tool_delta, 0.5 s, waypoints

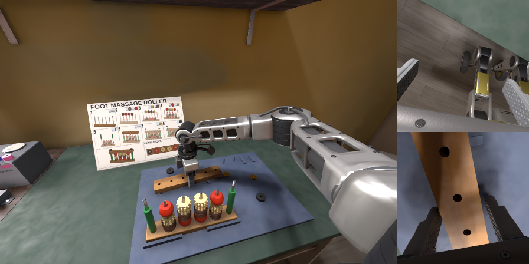R -37 450 401, 0 100 0, 31 -1 -95, 57. L -366 202 -6, 0 100 0, 88 0 48, 110. Base. Camera 1218, 0 51 86, 100 0 0

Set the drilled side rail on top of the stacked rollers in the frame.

R500500500500499500479 L500500500 B500500500
